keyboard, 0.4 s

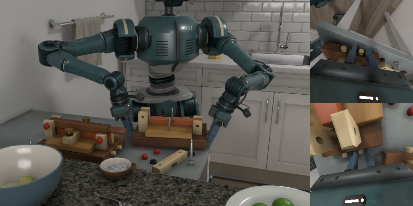R -96 512 1203, 26 97 -2, -14 1 -99, 20. L 201 513 1162, -38 92 6, -14 0 -99, 28. Base. Camera 543, 0 31 95, 100 1 0

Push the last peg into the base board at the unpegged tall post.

R> a2 r5 z9 L> r2
